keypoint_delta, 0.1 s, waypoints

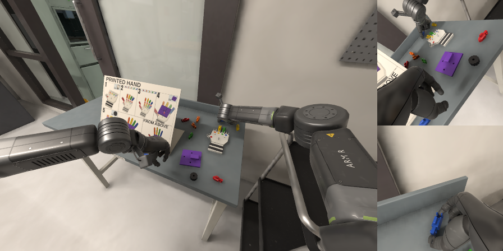R 233 456 641, -20 82 53, 92 -2 38, 32, tips 15 14 124, 15 76 126, 6 45 63, -10 42 56, -22 42 51. L -94 413 294, 0 100 0, -69 0 -72, 5, tips 15 -32 125, 15 -61 126, 6 -44 74, -10 -40 66, -21 -40 60. Base. Head -14 32. Camera 471, 2 62 78, 100 -3 0

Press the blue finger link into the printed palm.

R499495501494500496508500502t499493500i500507500m500500502r500500501l500499501 L500500500496500497502500503t501500500i500499500m500501500r501500500l500500500 B500500500 E502499
